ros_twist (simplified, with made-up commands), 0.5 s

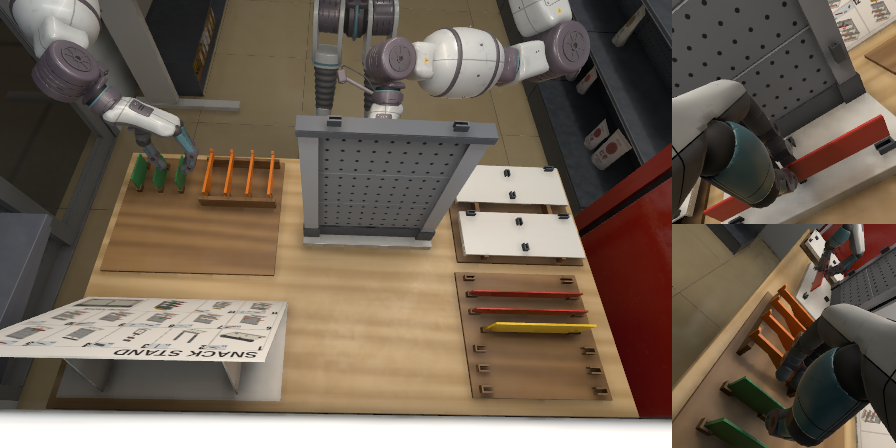R 572 -435 945, 26 4 -97, -2 100 3, 36, tips 21 30 154, 30 86 155, 6 87 154. L 589 23 940, 16 0 -99, -99 -1 -16, 0, tips 22 -47 153, 30 -66 155, 6 -67 154. Base. Camera 1081 -80 1639, -46 3 -89, -1 100 4

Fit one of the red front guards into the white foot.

right_twist: {linear: {x: 0.000, y: 0.000, z: 0.000}, angular: {x: 0.00, y: 0.00, z: 0.00}}
right_gripper: {position: 0.019}
right_thumb: {thumb_x: 0.000, thumb_y: 0.006, thumb_z: 0.000}
right_index: {index_x: 0.000, index_y: -0.008, index_z: 0.000}
right_middle: {middle_x: 0.000, middle_y: -0.013, middle_z: 0.000}
left_twist: {linear: {x: 0.002, y: 0.000, z: -0.023}, angular: {x: 0.02, y: -0.03, z: 0.04}}
left_gripper: {position: 0.000}
left_thumb: {thumb_x: 0.000, thumb_y: 0.000, thumb_z: 0.000}
left_index: {index_x: 0.000, index_y: 0.000, index_z: 0.000}
left_middle: {middle_x: 0.000, middle_y: 0.000, middle_z: 0.000}
cmd_vel: {linear: {x: 0.000, y: 0.000}, angular: {z: 0.000}}
